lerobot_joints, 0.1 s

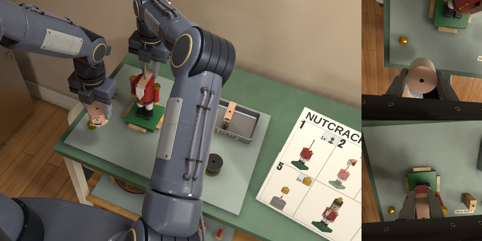R joints -14 59 13 58 -31 73 41, 596 -33 182, 0 0 -100, -14 -99 0, 21. L joints -47 40 -32 105 2 47 11, 427 66 169, 0 0 -100, -14 -99 0, 51. Torso joints 518. Base. Camera -113 -226 898, 61 7 -79, 21 -97 8
{"right_j1.pos": -13.8, "right_j2.pos": 59.3, "right_j3.pos": 12.7, "right_j4.pos": 58.2, "right_j5.pos": -30.9, "right_j6.pos": 73.5, "right_j7.pos": 40.8, "right_grip.pos": 19, "left_j1.pos": -47.1, "left_j2.pos": 40.1, "left_j3.pos": -32.0, "left_j4.pos": 104.8, "left_j5.pos": 1.6, "left_j6.pos": 46.7, "left_j7.pos": 11.2, "left_grip.pos": 46, "t1.pos": 517.8, "forward.pos": 0.0, "left.pos": 0.0, "turn_left.pos": 0.0}

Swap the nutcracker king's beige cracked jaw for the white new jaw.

{"right_j1.pos": -13.7, "right_j2.pos": 59.4, "right_j3.pos": 12.6, "right_j4.pos": 58.5, "right_j5.pos": -30.9, "right_j6.pos": 73.1, "right_j7.pos": 40.9, "right_grip.pos": 0, "left_j1.pos": -47.1, "left_j2.pos": 40.1, "left_j3.pos": -32.0, "left_j4.pos": 104.8, "left_j5.pos": 1.6, "left_j6.pos": 46.7, "left_j7.pos": 11.2, "left_grip.pos": 38, "t1.pos": 517.8, "forward.pos": 0.0, "left.pos": 0.1, "turn_left.pos": 0.0}
